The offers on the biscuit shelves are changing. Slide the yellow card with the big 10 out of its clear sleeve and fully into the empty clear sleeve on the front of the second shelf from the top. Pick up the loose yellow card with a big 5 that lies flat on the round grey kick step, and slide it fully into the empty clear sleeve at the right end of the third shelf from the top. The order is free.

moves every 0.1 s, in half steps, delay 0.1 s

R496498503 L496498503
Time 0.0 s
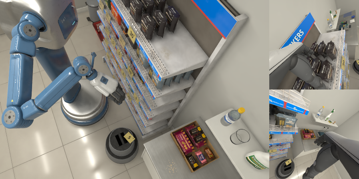C563 R473769384500600501595500468136t521485675i530648677m506649678r482650673l460647646e356750336 L510693527500600500406500533136t521516675i530352677m506351678r482350673l460353646e478679641

Ri499500500m500497500
Ri497500500m500473498r500485502l500497502
R497498501i494500500m501438479r501441491l502469509
Ri493500499m502423446r502416458l509424494
Rm503445439r503430424l511414454
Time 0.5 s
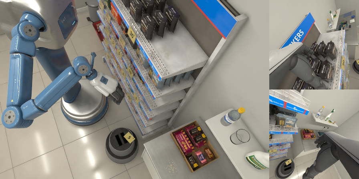C563 R473769384500600501595501468127t521485675i527648677m506617674r482626674l461638650e356750336 L510693527500600500406500533136t521516675i530352677m506351678r482350673l460353646e478679641

Rm502477457r501468434l507445436
Rr501494466l501486451
Rm500498491r501500492l499502478
Ri499501500m500500493r501500497l501501492
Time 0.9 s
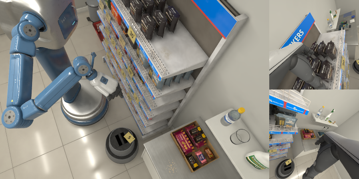C563 R473769384500600501595501468097t521484675i522643678m509562612r485557597l470554594e356750336 L510693527500600500406500533136t521516675i530352677m506351678r482350673l460353646e478679641

R504510502503504499500t500503501i499498500m500500495l501500495
R513530500511510496500t500507501i500494500l501500498
R523554498518516496500t500510501i500491500
R533572497525522495500t500511501i500491500
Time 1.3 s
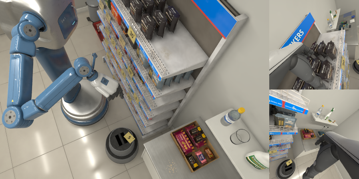C563 R474772384501600504594501465092t522487676i521640678m509562606r486557594l470555585e356752336 L510693527500600500406500533136t521516675i530352677m506351678r482350673l460353646e478679641

R538582497526526493500t500510500i500491500
R538584497527528491500t500510500i500490500
R536584496527528491500t500511500i500489500e494560526
R535584497527526491500t500511500i500489500e496564529
